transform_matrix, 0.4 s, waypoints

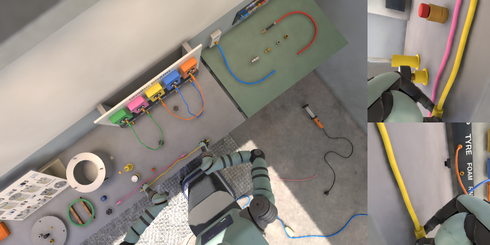R 445 -237 17, 5 -56 -83, 100 1 5, 0, tips 11 30 104, 13 49 106, 6 37 55. L 446 275 16, 5 56 -83, -100 2 -5, 1, tips 11 -29 104, 13 -47 105, 6 -37 54. Base. Camera 564 -159 1323, 6 -3 -100, -60 -80 -1
right matrix: 0.025 0.999 0.046 0.445 0.830 0.005 -0.557 -0.237 -0.557 0.052 -0.829 0.017; gripper: 0.000; thumb: 0.011 0.030 0.104; index: 0.013 0.049 0.106; middle: 0.006 0.037 0.055
left matrix: 0.015 -0.999 0.052 0.446 -0.831 0.016 0.556 0.275 -0.556 -0.051 -0.830 0.016; gripper: 0.001; thumb: 0.011 -0.029 0.104; index: 0.013 -0.047 0.105; middle: 0.006 -0.037 0.054
base: 0.000 0.000 0.000

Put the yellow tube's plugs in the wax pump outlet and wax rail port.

right matrix: -0.100 0.989 0.111 0.454 0.825 0.145 -0.546 -0.232 -0.556 0.037 -0.830 0.072; thumb: 0.014 0.041 0.100; index: 0.015 0.036 0.101; middle: 0.006 0.038 0.053
left matrix: -0.111 -0.987 0.113 0.456 -0.820 0.155 0.551 0.273 -0.562 -0.032 -0.827 0.055; gripper: 0.000; thumb: 0.014 -0.039 0.101; index: 0.015 -0.036 0.101; middle: 0.006 -0.038 0.053
